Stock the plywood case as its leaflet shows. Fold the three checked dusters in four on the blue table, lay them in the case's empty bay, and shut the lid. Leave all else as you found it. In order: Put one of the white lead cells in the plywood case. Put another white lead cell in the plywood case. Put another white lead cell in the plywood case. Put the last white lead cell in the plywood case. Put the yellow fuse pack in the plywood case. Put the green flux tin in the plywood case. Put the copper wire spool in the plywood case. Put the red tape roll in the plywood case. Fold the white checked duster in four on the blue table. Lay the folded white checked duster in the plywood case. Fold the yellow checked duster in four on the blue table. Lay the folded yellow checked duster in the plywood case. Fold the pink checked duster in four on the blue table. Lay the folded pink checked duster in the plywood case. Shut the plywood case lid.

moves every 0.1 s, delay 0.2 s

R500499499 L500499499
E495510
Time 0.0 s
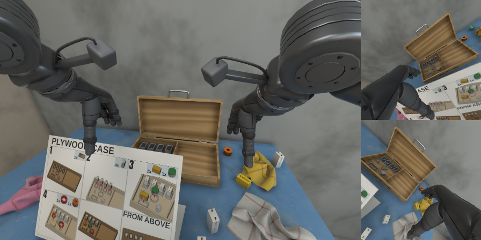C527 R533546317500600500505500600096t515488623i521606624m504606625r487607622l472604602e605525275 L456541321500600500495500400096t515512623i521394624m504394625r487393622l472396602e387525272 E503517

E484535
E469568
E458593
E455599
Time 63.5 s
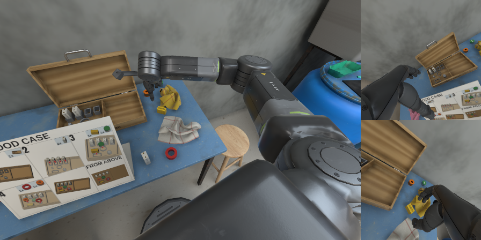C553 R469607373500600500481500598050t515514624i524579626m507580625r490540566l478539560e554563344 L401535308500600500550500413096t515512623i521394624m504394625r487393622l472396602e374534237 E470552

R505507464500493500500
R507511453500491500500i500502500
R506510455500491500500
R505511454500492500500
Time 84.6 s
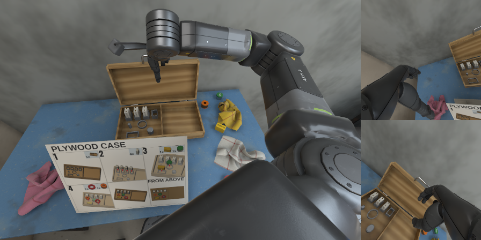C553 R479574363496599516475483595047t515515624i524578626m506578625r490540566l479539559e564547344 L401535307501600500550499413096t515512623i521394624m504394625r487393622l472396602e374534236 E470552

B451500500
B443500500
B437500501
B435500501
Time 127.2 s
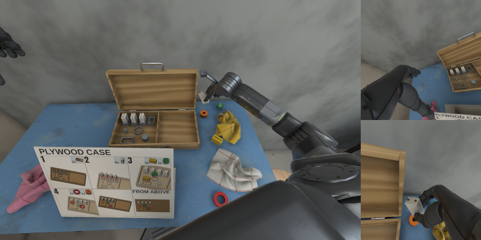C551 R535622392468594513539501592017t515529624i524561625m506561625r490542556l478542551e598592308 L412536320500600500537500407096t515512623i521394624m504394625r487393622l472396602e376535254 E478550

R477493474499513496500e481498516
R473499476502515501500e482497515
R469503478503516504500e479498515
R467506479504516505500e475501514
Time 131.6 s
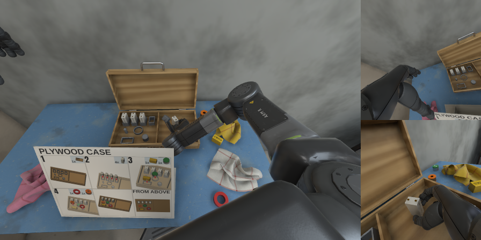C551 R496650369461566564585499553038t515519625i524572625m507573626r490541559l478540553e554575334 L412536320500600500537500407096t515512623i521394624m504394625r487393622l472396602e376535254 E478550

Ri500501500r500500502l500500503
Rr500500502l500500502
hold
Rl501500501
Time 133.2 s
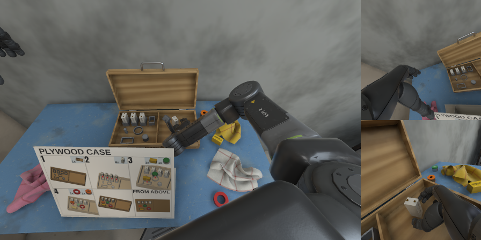C551 R497648367461566564585499553050t515514624i524579625m507579626r490540566l479539560e555574334 L412536320500600500537500407096t515512623i521394624m504394625r487393622l472396602e376535254 E478550

R506483491498499498500
R504481494494496496500
R503478497490494493500
R502477499487493491500
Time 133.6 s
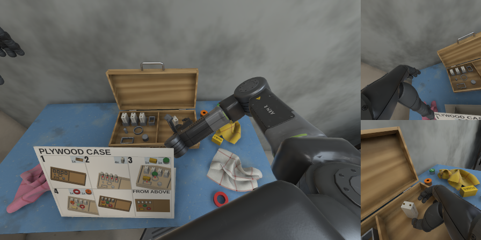C551 R500642363462568563585499553050t515514624i524579625m507579626r490540566l479539560e558571335 L412536320500600500537500407096t515512623i521394624m504394625r487393622l472396602e376535254 E478550

R501477500486493490500
R500478501486492490500
R499479502487492490500 L501499499
R498485502490489491500
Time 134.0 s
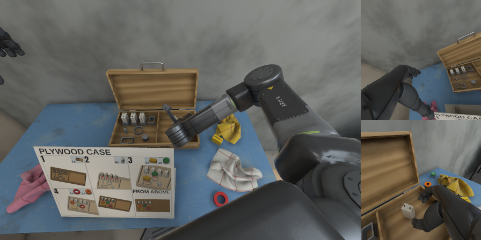C551 R501634362465580548579499561050t515514624i524579625m507579626r490540566l479539560e563561337 L412536320500600500537500407096t515512623i521394624m504394625r487393622l472396602e376535254 E478550

R497489503494486492500
R498494503496484492500
R497495504497484492500
R497497504497484492500
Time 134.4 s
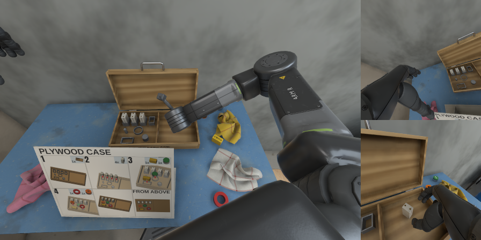C551 R500629362470590531569498572050t515514624i524579625m507579626r490540566l479539560e566553337 L412536320500600500537500407096t515512623i521394624m504394625r487393622l472396602e376535254 E478550

R496497505497484492500
R496497504497484492500
R496497504498484492500
R497497504497484492500e500487499
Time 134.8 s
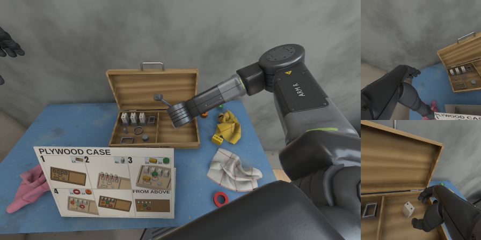C551 R499628364475594521551495586050t515514624i524579625m507579626r490540566l479539560e567548337 L412536320500600500537500407096t515512623i521394624m504394625r487393622l472396602e376535254 E478550

R496497505497484492500 Le500500500
R496496504497484493500e498487500
R497500502497484492500e499493499
R495494504497484492500
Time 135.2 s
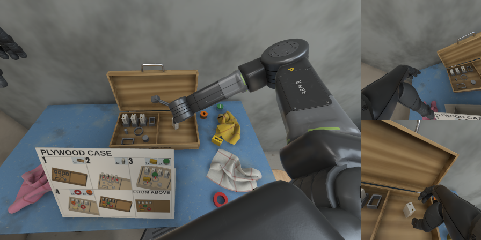C551 R497628366481597512531494595050t515514624i524579625m507579626r490540566l479539560e567545337 L412537320500600500537500407096t515512623i521394624m504394625r487393622l472396602e376535253 E478550

R495496505497484492500
R496499504497484492500
R496498504497484493500
R497499503498484494500
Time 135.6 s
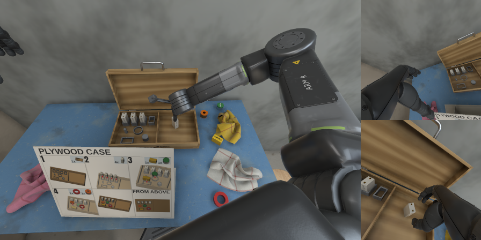C551 R496626367491599504509496600050t515514624i524579625m507579626r490540566l479539560e567540337 L412535320500600500537500407096t515512623i521394624m504394625r487393622l472396602e376535254 E478550

R498501503499483495500e507504499 Le500499500
R499503502499483497500
R500504502500483499500
R500505502500482500500
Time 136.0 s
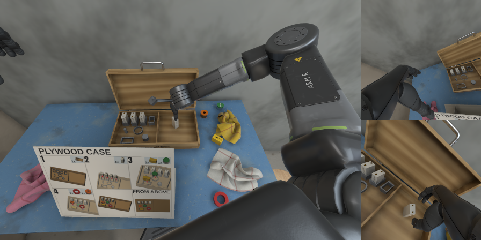C551 R495626368500600500486500599050t515514624i524579625m507579626r490540566l479539560e567539336 L412536320500600500537499407096t515512623i521394624m504394625r487393622l472396602e376535254 E478550

R500505502500482501500e514507498
R500505502500482501500e515512497 Le501501502
R501505502500483501500e514511497
R500502502500489500500e505503499
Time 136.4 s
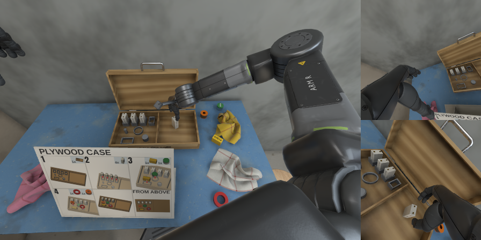C551 R494629369501600500462500593050t515514624i524579625m507579626r490540566l479539560e571541336 L412536320500600500537500407096t515512623i521394624m504394625r487393622l472396602e376535254 E478550

R501501500500495500500 Le500498499
hold
hold
hold
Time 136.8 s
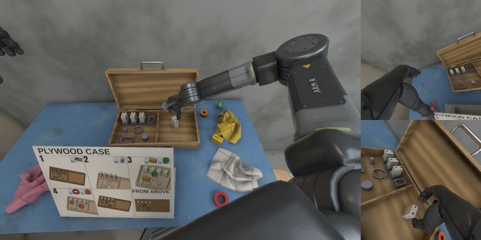C551 R494630370501600500448501585050t515514624i524579625m507579626r490540566l479539560e574542335 L412535320500600499537499407096t515512623i521394624m504394625r487393622l472396602e376535254 E478550

hold
hold
R500506499t500499500i500501500m500501499
R499513499
R499518500m500501500
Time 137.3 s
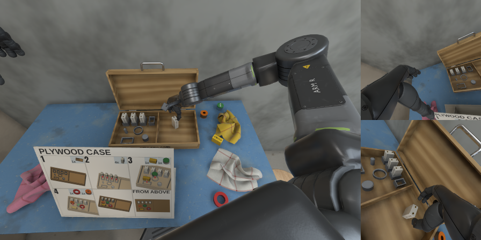C551 R494630370500600500447500585050t515514624i524579625m507579626r490540566l479539560e575543335 L412536320500600500537499407096t515512623i521394624m504394625r487393622l472396602e376535253 E478550

R499517500
R500518500
R500517499501501500500
R501510500
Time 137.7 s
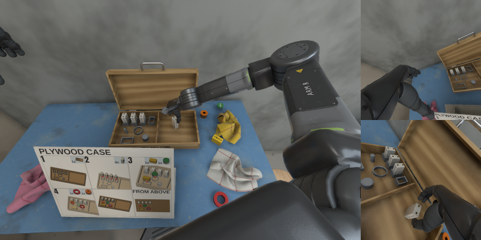C551 R494637370500600500447500585052t515513624i524580625m507580625r490540566l479539560e573547336 L412536320500600500537500407096t515512623i521394624m504394625r487393622l472396602e376535253 E478550

hold
hold
hold
Rt500505500i500495500m500495500
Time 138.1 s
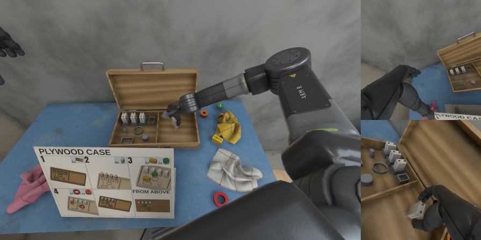C551 R494641371500600500448500585052t515513624i524580625m507580625r490540566l479539560e572550336 L412536320500600500537500407096t515512623i521394624m504394625r487393622l472396602e376535253 E478550

R500500499
Rt500505500i500495500m500495500
R500499499t500504500i500495500m500495500
Rt500504500i500495500m500495500
Rt500504500i500495500m500495500
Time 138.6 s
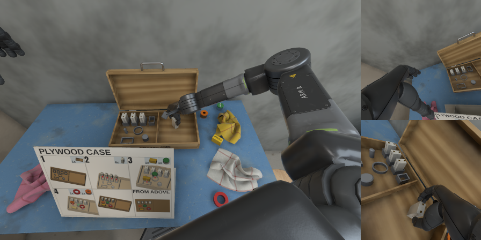C551 R494642370500600500448500586042t515518625i524575625m507575625r490540566l479539560e572551336 L412536320500600500537500407096t515512623i521394624m504394625r487393622l472396602e376535253 E478550

Rt500504500i500495500m500495500
Rt500505500i500495500m500494500
Rt500504499i500498499m500498499
Rt501512497i499496498m499496497r500500498l500500498
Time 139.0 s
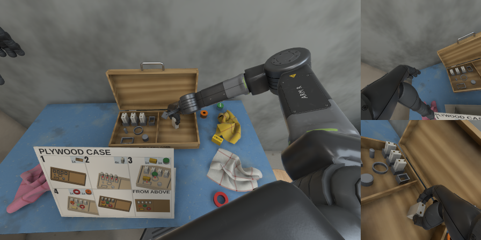C551 R494642370500600500448500586033t515521625i524569626m507570626r490540566l479539560e572551336 L412536320500600500537500407096t515512623i521394624m504394625r487393622l472396602e376535253 E478550

Rt501520495i499492498m499492497r500500497
Rt501520495i499491498m500491497l501500497
Rt501520495i499490498m500490497r500500497
Ri498489498r500500497l501501498
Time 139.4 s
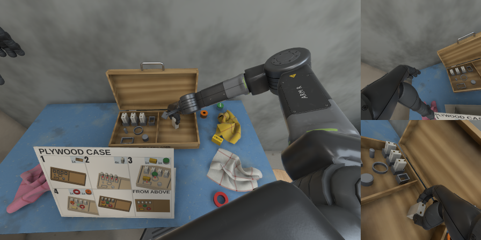C551 R494642370500600500448500586030t515523624i524569625m506569625r490540564l479539558e572551336 L412536320500600500537500407096t515512623i521394624m504394625r487393622l472396602e376535253 E478550

Rl500500498
Rr500500497l500500498
hold
Ri499490497r500501497l500501498
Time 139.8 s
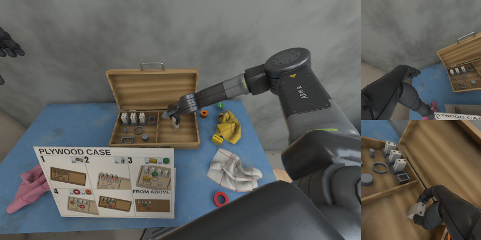C551 R494642370500600500448500586030t515523624i523568626m506568625r490540561l479540555e572551336 L412536320500600500537500407096t515512623i521394624m504394625r487393622l472396602e376535253 E478550

hold
hold
R500488499500504501500r500501499l500501498
R499478499500508501500
R495472500500510501500
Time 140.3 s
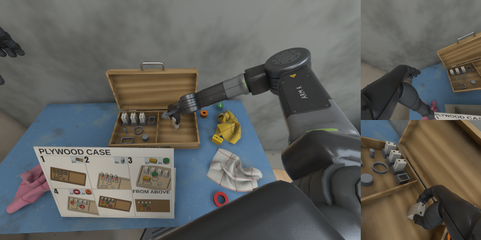C551 R494642370500600500448500586030t515523624i523568625m506568625r490541558l478541552e572551336 L412536320500600500537500407096t515512623i521394624m504394625r487393622l472396602e376535253 E478550

R491474501500510500500r500501499
R483477503500512500500
R475480506500515500500
R467485508500516500500
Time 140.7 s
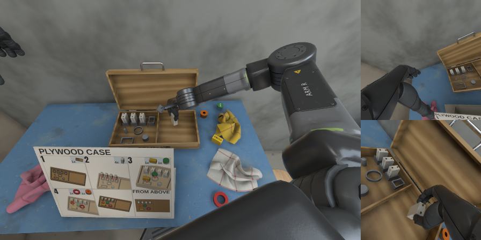C551 R492633371499600500459499591030t515523624i523568625m506568625r490542557l478541551e571547336 L412536320500600500537500407096t515512623i521394624m504394625r487393622l472396602e376535254 E478550

R462489508500516499500
R459494507500515499500
R459497507501514500500
R463501506501513500500
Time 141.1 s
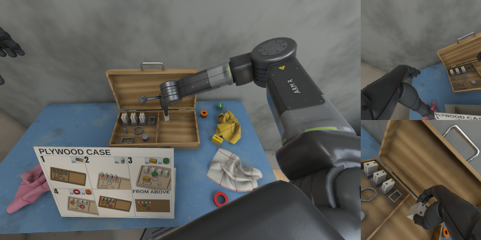C551 R480627374499600500479500598030t515523624i523568625m506568625r490542556l478541551e558546338 L412536320500600500537500407096t515512623i521394624m504394625r487393622l472396602e376535253 E478550

R469505504501511500500
R479508502
R488510502500502501500
R494512502
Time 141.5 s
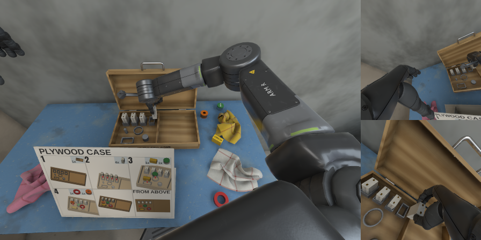C551 R465628376500600500497500600030t515523624i523568625m506568625r490542556l478541551e539549338 L412536320500600500537500407096t515512623i521394624m504394625r487393622l472396602e376535253 E478550

R498513501
R500509499
hold
hold
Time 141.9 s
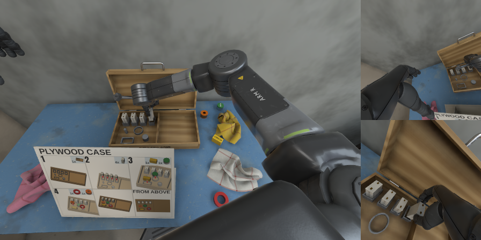C551 R461633377500600500498500600030t515523624i523568625m506568625r490542556l478541551e534553337 L412536320500600500537500407096t515512623i521394624m504394625r487393622l472396602e376535253 E478550

hold
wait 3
R502498500
hold
R502499500
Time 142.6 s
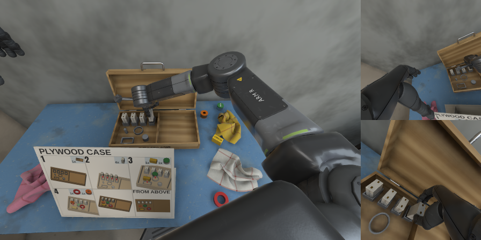C551 R461634377499600500498500600030t515523624i523568625m506568625r490542556l478541551e534554337 L412536320500600500537500407096t515512623i521394624m504394625r487393622l472396602e376535253 E478550

hold
R502499500
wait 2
R501500499
R501503499
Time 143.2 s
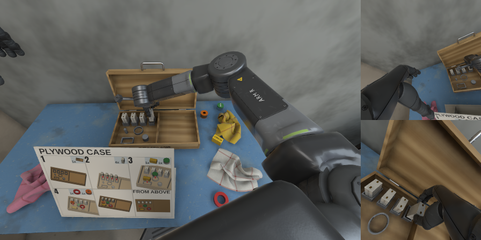C551 R462634377499600500498500600030t515523624i523568625m506568625r490542556l478541551e534554337 L412536320500600500537500407096t515512623i521394624m504394625r487393622l472396602e376535253 E478550

R501505499501501500500
R500505499
R500504499
R501504500
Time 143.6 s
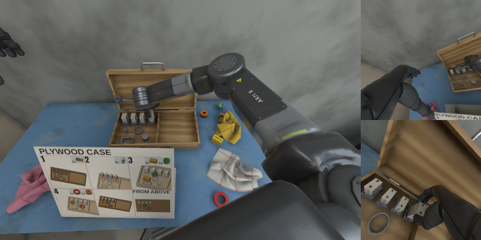C551 R462635377499600501499499600030t515523624i523568625m506568625r490542556l478541551e534555337 L412536320500600500537500407096t515512623i521394624m504394625r487393622l472396602e376535253 E478550

hold
hold
hold
R501502499
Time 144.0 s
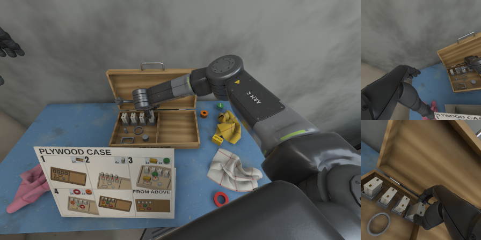C551 R462637378499600501499499600030t515523624i523568625m506568625r490542556l478541551e533556336 L412536320500600500537500407096t515512623i521394624m504394625r487393622l472396602e376535253 E478550

R501505499
R501507499
R501506499
R501507499
R501506499
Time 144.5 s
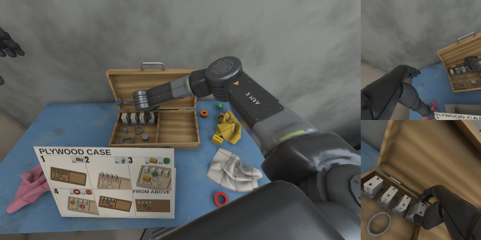C551 R462639378499600501499499600030t515523624i523568625m506568625r490542556l478541551e533557336 L412536320500600500537500407096t515512623i521394624m504394625r487393622l472396602e376535253 E478550

R501504500
hold
hold
R502499499
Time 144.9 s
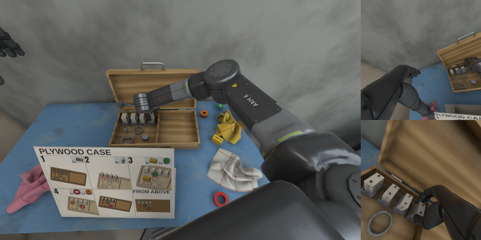C551 R461642377499600501499499600030t515523624i523568625m506568625r490542556l478541551e532559336 L412536320500600500537500407096t515512623i521394624m504394625r487393622l472396602e376535253 E478550

Rt503520495r500501499
hold
Rt501510498i500495499m500495499
Rt499500500i500499500m500499500r500499501
Rt500499500i500501500m500501500
R501500500t500499500i499502500m500502500
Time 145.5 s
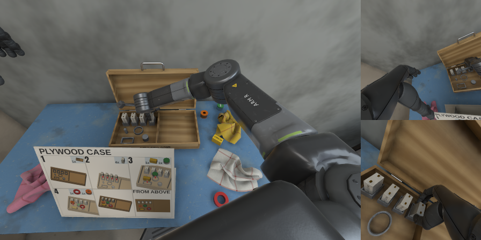C551 R462642377499600501499499600031t515522624i524568626m507569626r490543556l478541551e532559336 L412536320500600500537500407096t515512623i521394624m504394625r487393622l472396602e376535253 E478550

Rt500499500i500502500m500502500
Rt500498500i500503500m500503500
Rt500494500i500507500m500507500r500499502l501498502
Rt500495500r500499506l501498505
Rt500497500l500499504
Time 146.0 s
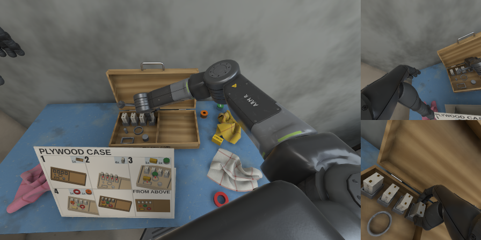C551 R462642378499600501499499600036t515520624i524571626m507572626r490542556l478541551e532559336 L412536320500600500537500407096t515512623i521394624m504394625r487393622l472396602e376535253 E478550

Rl500500503
Rr500500502
Rr500500502l500500502
Rt500501500
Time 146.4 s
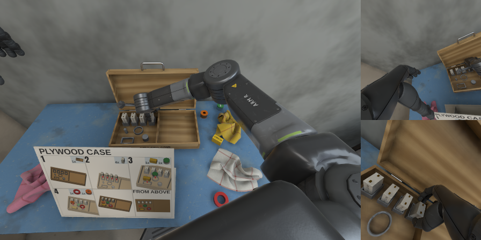C551 R462642378499600501499499600047t515516624i523577626m507578626r490541563l478540556e532559336 L412536320500600500537500407096t515512623i521394624m504394625r487393622l472396602e376535253 E478550

Rr500500502l500500502
hold
Rl501500502
Rr500499501
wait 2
R502487498t500503500i500498500m500498500
R504476497t501508499i500496499m500496499r500500498l500500499
R509469496t500503500i500498500m500498500r499500500l500499500
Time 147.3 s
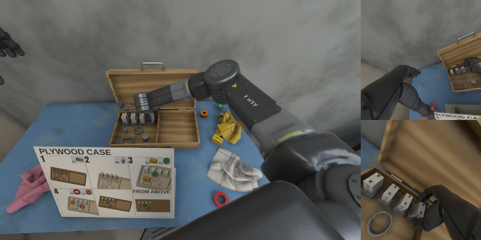C551 R462642378499600501499499600046t515516625i523577626m507578626r490540566l479539559e532559336 L412536320500600500537500407096t515512623i521394624m504394625r487393622l472396602e376535253 E478550

R516474493500501500500t500499500
R526477491499503500500i500501500r500500501l500500501
R535481488499505500500e529481504
R543486485499505499500t500499500
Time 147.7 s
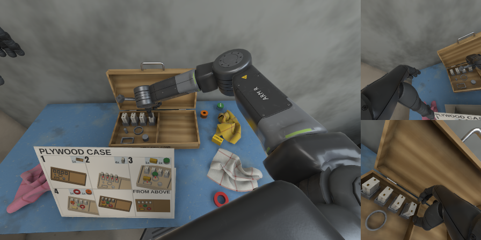C551 R466631376499600502500498600040t515520624i523575626m507575626r490540566l479539559e537552337 L412536320501600500537500407096t515512623i521394624m504394625r487393622l472396602e376535253 E478550

R547489483499506499500
R549494483498508500500
R551497484497511500500
R552501483496512500500
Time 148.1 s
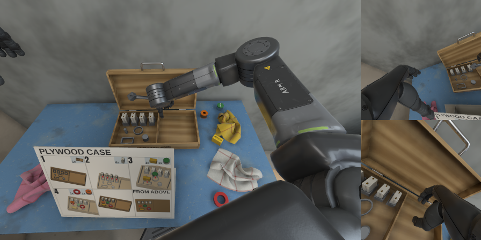C551 R482626370500600501508499600042t515519624i523575625m507575626r490540566l479539560e551546339 L412536320501600500537500407096t515512623i521394624m504394625r487393622l472396602e376535253 E478550

R550502484496512500500
R550503484497513501500
R550502484497513501500
R551503483497513500500
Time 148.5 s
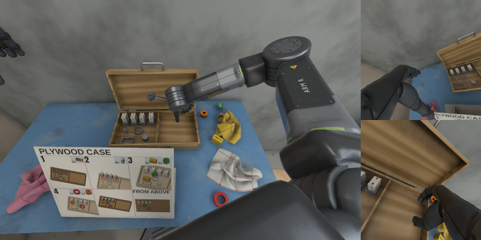C551 R502627364499600496524504597042t515519624i523575625m507575626r490540566l479539560e567544337 L412536320500600500537500407096t515512623i521394624m504394625r487393622l472396602e376535253 E478550

R551503483497513500500
R549505484497513500500
R549507484497512501500e538500481
R547512484497511501500e534504480
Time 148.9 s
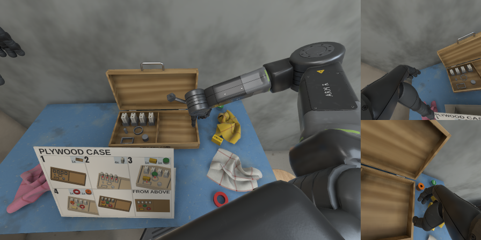C551 R522628357496600493541508591042t515519624i523575625m507575626r490540566l479539560e583545332 L412536320500600500537500407096t515512623i521394624m504394625r487393622l472396602e376535254 E478550

R546516484498511501500
R543521484498510500500e531515478
R540523485499508500500e529517477
R527516490499505500500e520513483
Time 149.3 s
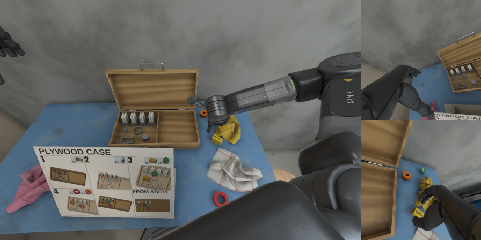C551 R540633351493599491554511583042t515519624i523575625m507575626r490540566l479539560e597547324 L412536320500600500537500407096t515512623i521394624m504394625r487393622l472396602e376535254 E478550

R510506496500502500500
hold
hold
hold
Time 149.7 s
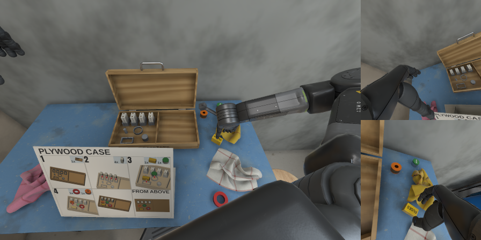C551 R548639348493599490559512580042t515519624i523575625m507575626r490540566l479539560e605552317 L412536320500600500537500407096t515512623i521394624m504394625r487393622l472396602e375535254 E478550

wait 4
R499499499
hold
R499499499
hold
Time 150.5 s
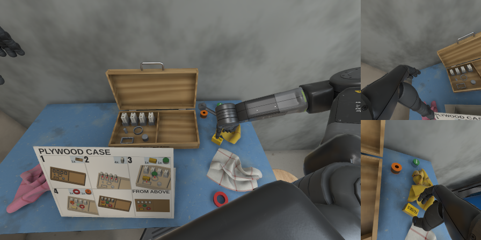C551 R548639348493599490559512580042t515519624i523575625m507575626r490540566l479539560e605552318 L412536320500600500537500407096t515512623i521394624m504394625r487393622l472396602e376535254 E478550

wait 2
R500507499
R500515500
R499520500500501500500
R499520500
R499520500
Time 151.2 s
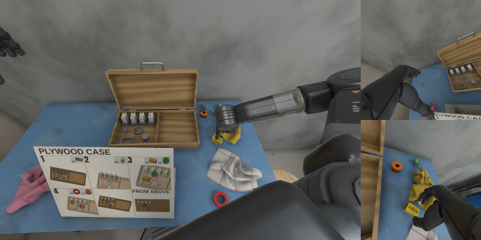C551 R548642348493599490559512580042t515519624i523575625m507575626r490540566l479539560e604553319 L412536320500600500537500407096t515512623i521394624m504394625r487393622l472396602e376535254 E478550

R499518500
R500511500
R500504499
hold
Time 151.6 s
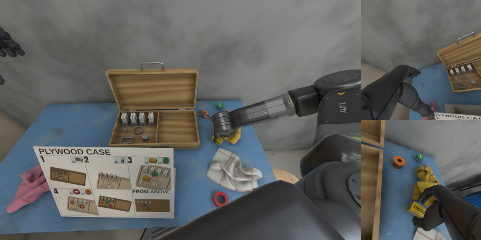C551 R548650348493599490560512579042t515519624i523575625m507575626r490540566l479539560e601556321 L412536320500600500537500407096t515512623i521394624m504394625r487393622l472396602e376535254 E478550

hold
Rt500503500i500498500m500497500
Rt500505500i500496500m500494500
Rt500505500i500496500m500494500
Rt500504500i500496500m500494500
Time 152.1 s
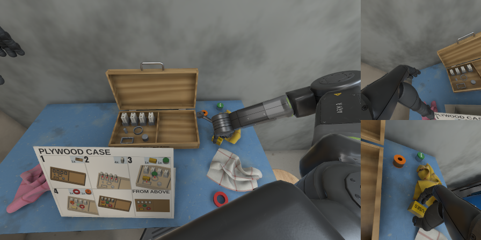C551 R548651348493599490560512579040t515519624i523575625m507574626r490540566l479539560e601557321 L412536320500600500537500407096t515512623i521394624m504394625r487393622l472396602e376535254 E478550

Rt500504500i500496500m500494500
Rt500504500i500496500m500494500
Rt500504500i500496500m500494499
Rt500499500i500496500m500499499
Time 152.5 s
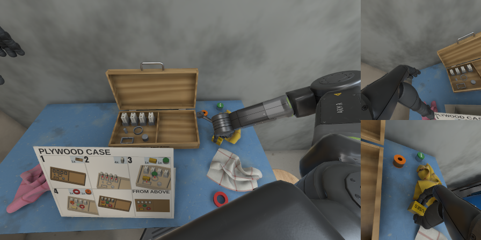C551 R548651348493599490560512579028t515525624i523569625m507566626r490540566l479539560e601557321 L412536320500600500537500407096t515512623i521394624m504394625r487393622l472396602e376535254 E478550

R500499499i500496500
Ri500496500
Ri500495500
Rt500508498i500499499m500497499r500500499l500500499
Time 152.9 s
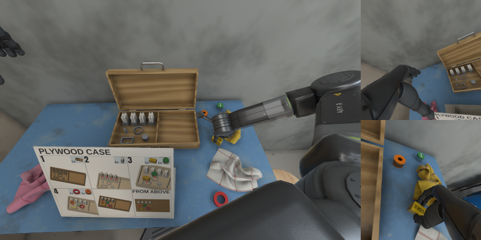C551 R548651348493599490560512579025t515524625i524565625m507564625r490540566l479539560e601557321 L412536320500600500537500407096t515512623i521394624m504394625r487393622l472396602e376535254 E478550

Rt501515496i499497498m499494498r500500497l500500497
Rt502520495i499494498m499493498l501500497
Rt502517496i499492498m499492497r500500497
Rr500500497l501501497
